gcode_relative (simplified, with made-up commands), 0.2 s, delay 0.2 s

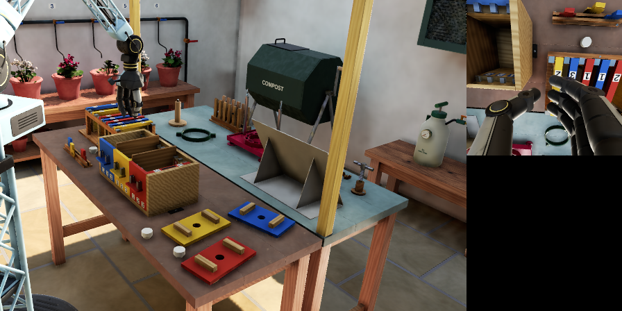R 712 -144 217, -3 -2 -100, 61 80 -4, 12, tips 0 -19 176, 30 17 178, 0 17 178, -30 17 178. Base. Camera -967 -970 832, 90 20 -40, 25 -97 7

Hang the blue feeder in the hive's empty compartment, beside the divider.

G91 G1 X17.2 Y12.2 Z-14.8 A0.5 B-0.1 C-0.1 S12.6
